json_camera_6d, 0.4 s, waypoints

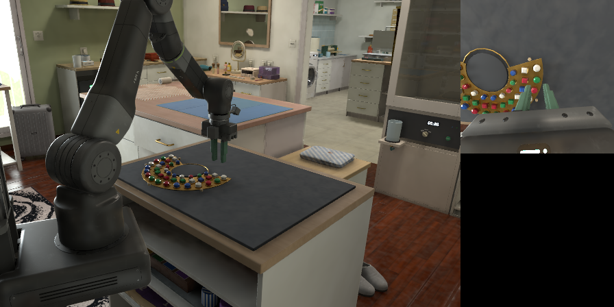R -37 14 1264, -2 94 33, 84 19 -51, 24. Base. Camera 533, 2 -94 -33
{"arm": {"position": [-0.037, 0.014, 1.264], "rotation": [0.543, -0.271, 0.795, 0.839, 0.193, -0.508], "gripper": 0.024}, "base": [0.000, 0.000, 0.000]}

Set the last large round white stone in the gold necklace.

{"arm": {"position": [-0.057, -0.034, 1.217], "rotation": [0.544, -0.265, 0.796, 0.839, 0.195, -0.508], "gripper": 0.083}, "base": [0.000, 0.000, 0.000]}
